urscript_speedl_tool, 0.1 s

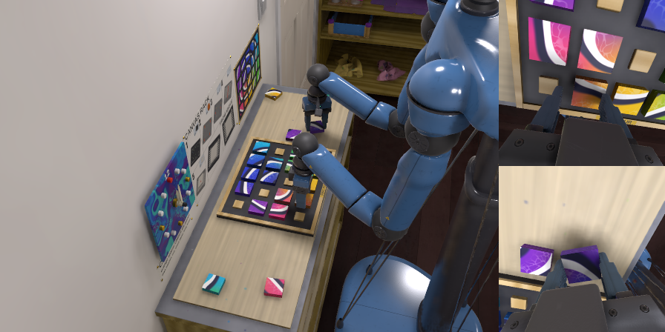R 171 1245 1436, 0 100 0, 99 0 15, 50. L 100 1241 1090, 0 100 0, 29 0 96, 58. Base. Camera 1299, -4 71 71, 100 6 0

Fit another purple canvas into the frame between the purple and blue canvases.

speedl(in_tool([-0.130, -0.158, -0.012, 0.00, 0.01, -1.57]), a=5) # right
rq_move(134) # right
speedl(in_tool([0.008, -0.182, -0.006, 0.00, 0.00, -0.09]), a=5) # left
rq_move(80) # left
set_base([0.000, 0.000, 0.00])
